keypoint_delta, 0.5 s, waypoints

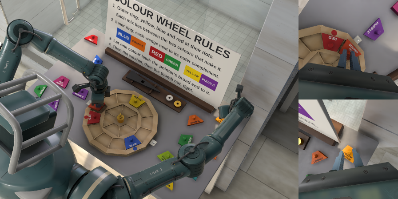R 366 1347 830, -4 90 43, 100 -1 10, 27. L -157 1348 873, -8 100 6, 0 -6 100, 12. Base. Camera 1401, 3 83 55, 100 -4 0

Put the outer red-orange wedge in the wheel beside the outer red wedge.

R500500500 L503513500502500494502499503 B500500500
